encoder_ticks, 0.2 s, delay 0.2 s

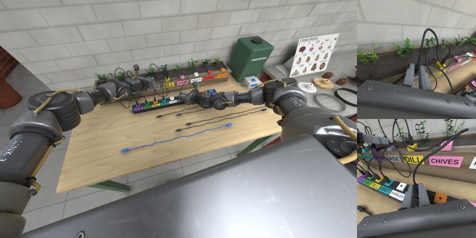R joints 64 45 -105 91 14 -20 -102, 663 -217 60, 80 44 -41, 48 -88 0, 12. L joints 78 4 -109 54 -3 -15 -80, 786 -49 139, 75 -52 -42, -57 -82 0, 12. Torso joints 748. Base. Camera 105 -19 633, 54 -17 -82, -31 -95 0
2771,2561,858,3087,2202,1819,887,12,2938,2098,804,2666,2010,1879,1133,12,748,0,0,2048

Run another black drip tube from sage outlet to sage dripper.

2771,2544,851,3052,2161,1833,911,0,2922,2066,799,2593,1973,1925,1140,0,745,0,0,2048
